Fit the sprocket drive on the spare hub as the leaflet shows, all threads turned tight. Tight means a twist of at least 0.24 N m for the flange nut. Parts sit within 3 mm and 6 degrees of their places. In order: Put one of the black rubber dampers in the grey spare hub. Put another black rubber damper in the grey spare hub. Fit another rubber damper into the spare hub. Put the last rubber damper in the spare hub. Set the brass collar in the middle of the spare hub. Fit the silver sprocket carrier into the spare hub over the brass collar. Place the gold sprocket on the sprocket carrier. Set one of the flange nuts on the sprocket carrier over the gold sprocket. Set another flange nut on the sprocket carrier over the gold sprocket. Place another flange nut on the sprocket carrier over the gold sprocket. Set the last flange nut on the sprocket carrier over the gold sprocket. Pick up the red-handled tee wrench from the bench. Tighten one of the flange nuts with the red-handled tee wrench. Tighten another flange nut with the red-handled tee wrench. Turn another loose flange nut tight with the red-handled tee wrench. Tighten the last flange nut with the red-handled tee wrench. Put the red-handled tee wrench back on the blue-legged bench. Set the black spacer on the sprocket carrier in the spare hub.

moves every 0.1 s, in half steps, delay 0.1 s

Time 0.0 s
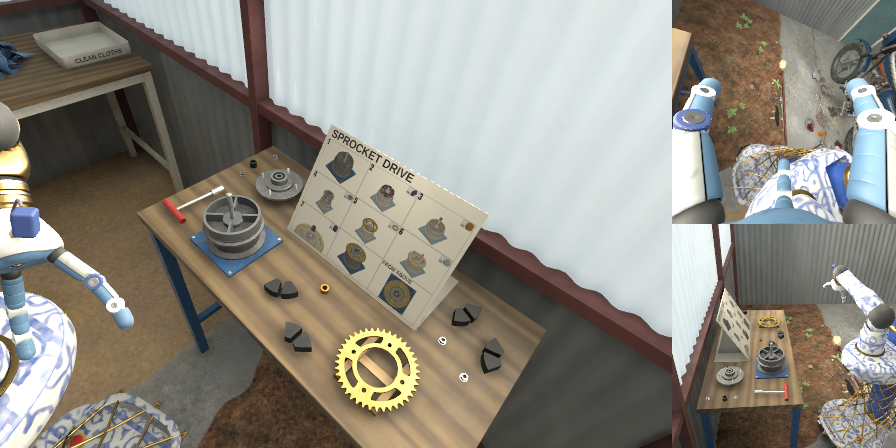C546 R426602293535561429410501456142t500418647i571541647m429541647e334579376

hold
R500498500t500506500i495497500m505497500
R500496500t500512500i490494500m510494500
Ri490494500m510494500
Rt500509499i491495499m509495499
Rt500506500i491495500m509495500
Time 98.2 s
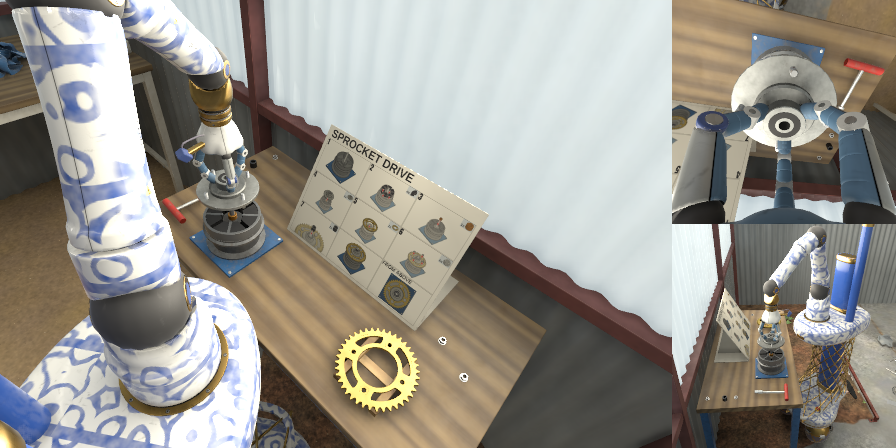C546 R448639409500600499455501589040t500472646i525515646m476515646e439527344

R500510498
R500508500
R500510500
R500514500
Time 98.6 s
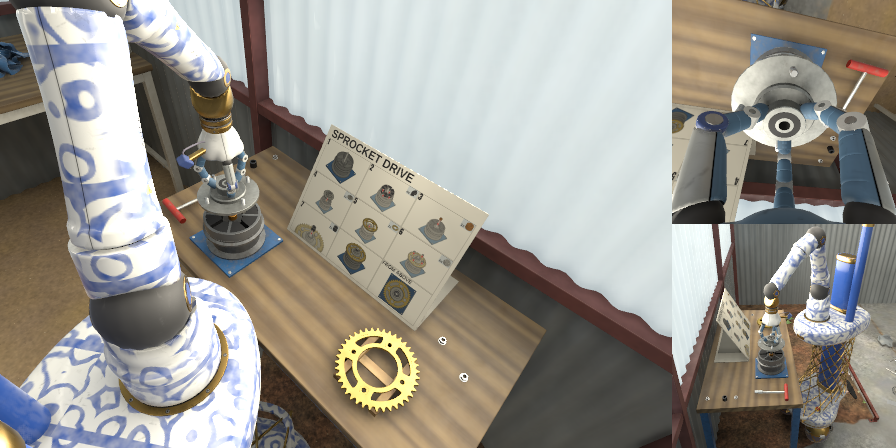C546 R448642408500600500455500589040t500472646i525515646m476515646e439528346

R500518500
R500524500
R500528498
R500526498
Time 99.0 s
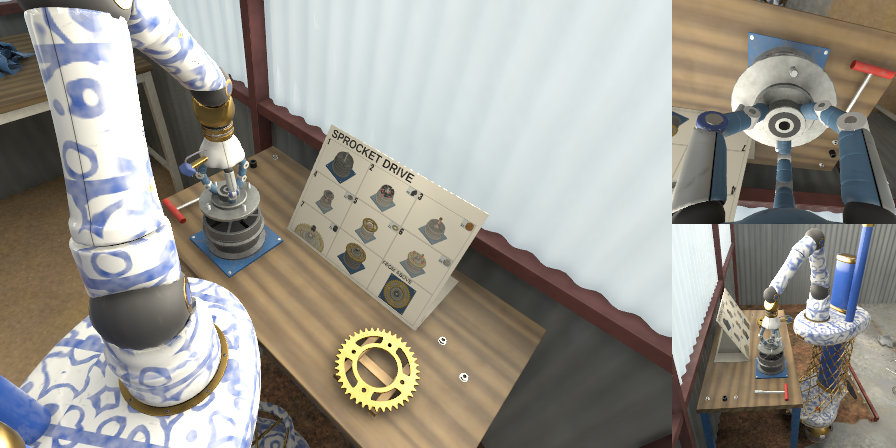C546 R448648408500600499455500589040t500472646i525515646m476515646e439530349

R500520498
R502512500
hold
hold
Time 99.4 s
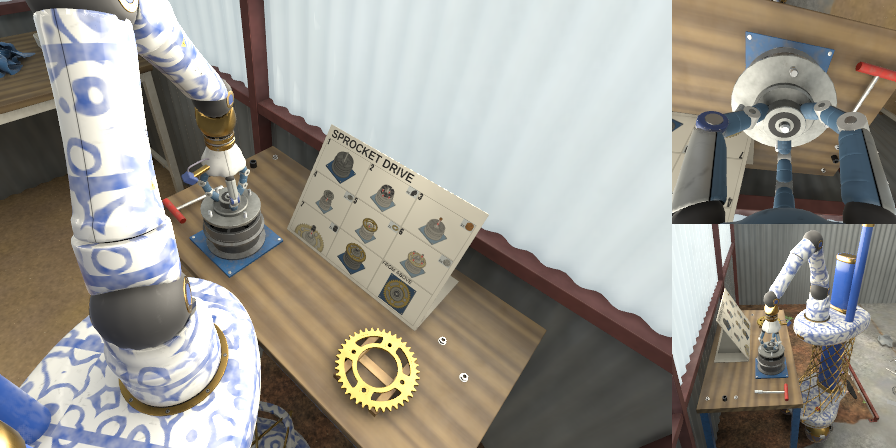C546 R448651408500600500455500589040t500472646i525515646m476515645e439531352

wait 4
R500502498
R498506498502500500500
R500510500
R500512500
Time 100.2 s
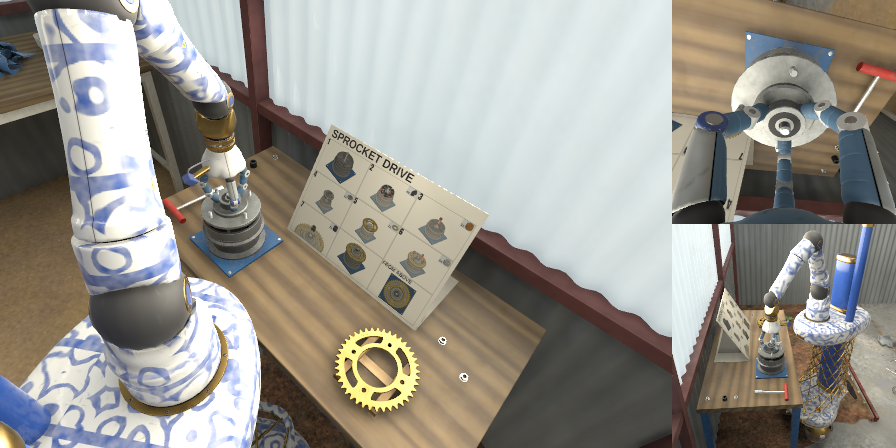C546 R447653408500600500455500589040t500472646i525515646m476515645e439532352

R500514500m538476470
R500514498
R500506498
hold
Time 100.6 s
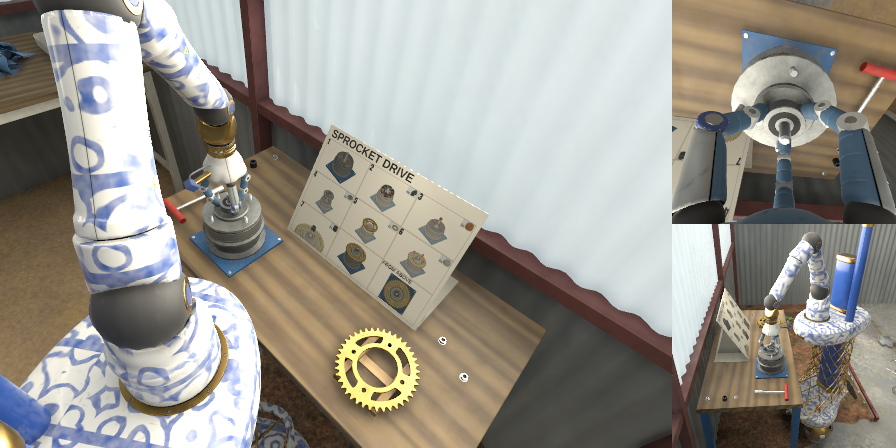C546 R448656408500600500455500589040t500472646i525515646m476514645e438533354

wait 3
R500500500t500517493i478486489m522486489
Rt500499500i499500500m501500500
Ri501500500m499500500
Rt500499500i501501500m499501500
Rt500499500i501501500m499501500
Rt500498500i501501500m499501500
Rt500495500i504502500m495503500
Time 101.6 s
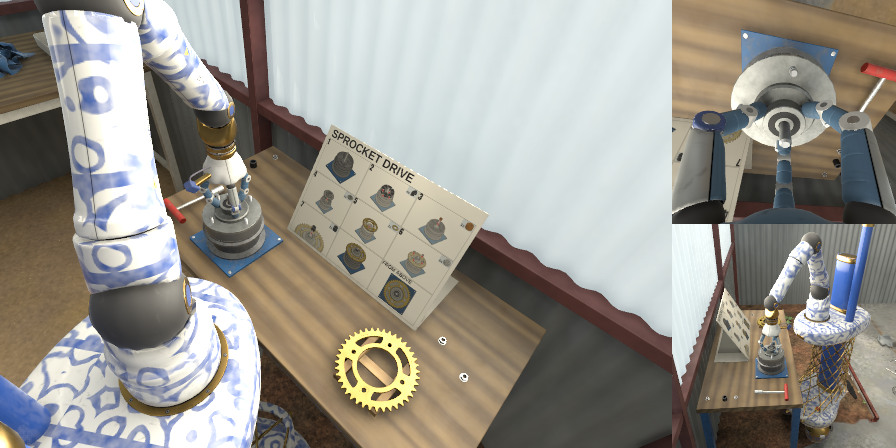C546 R448656408500600500455500589047t500469646i527516646m473516646e438533354

Rt500495500i504502500
hold
hold
hold
hold
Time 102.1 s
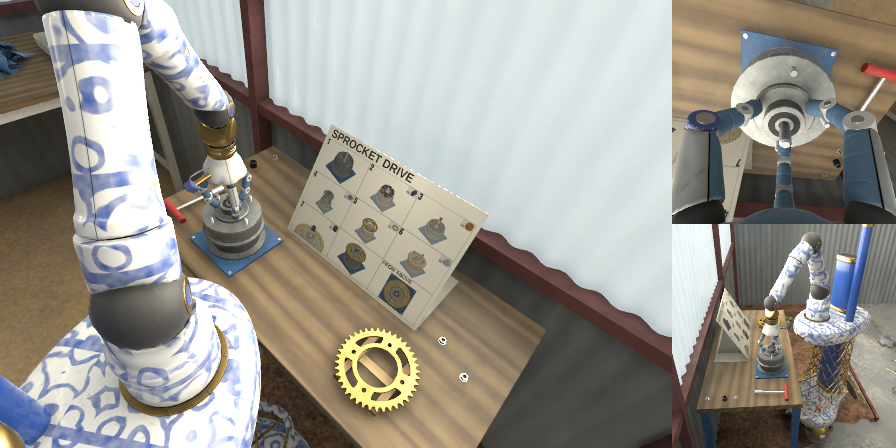C546 R448656408500600500455500589056t500464646i531518646m469519646e438533354

R500482498t500494500i506503500m494503500
R503462496t500488500i511506500m489506500
R519454481508500499500t500483500i515508500m485508500
R538458461516502498500t500482500i516509500m484509500
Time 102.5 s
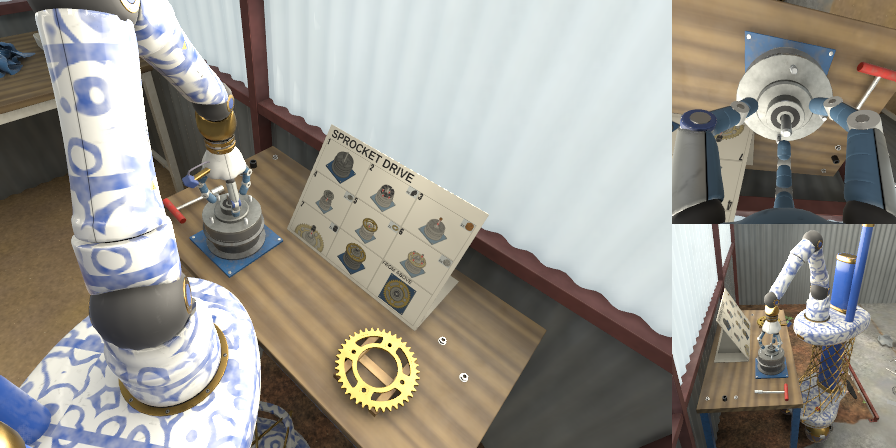C546 R449650407500600503455498589077t500453646i540523647m460523646e440529348

R560476438525502496500t500482500i517510500m484509500
R574498424527502494500t500482500i517510500m483509500
R586512416509502495500t500484501i517510500m483510500
R593516411486504498500t500481500i516509500m483510500
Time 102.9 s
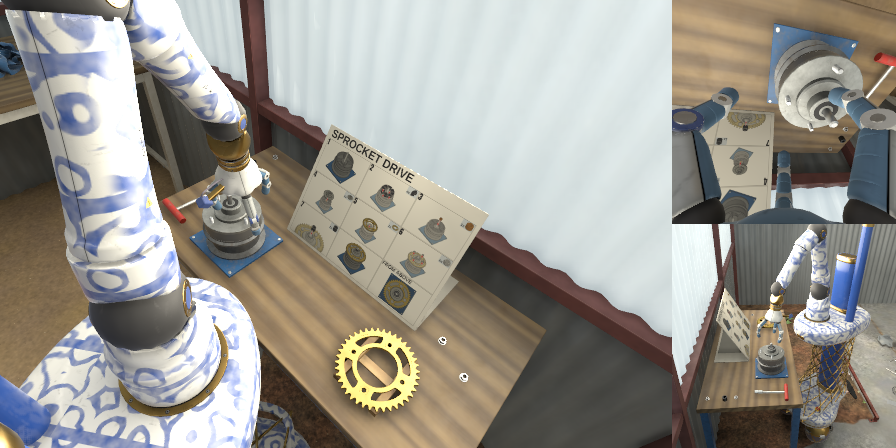C546 R464648392503598517456485588122t500431647i560535647m440534647e447523333

R597516412474502500500t500487500
R599516410473502504500
R599516408481502503500
R599516408490504502500
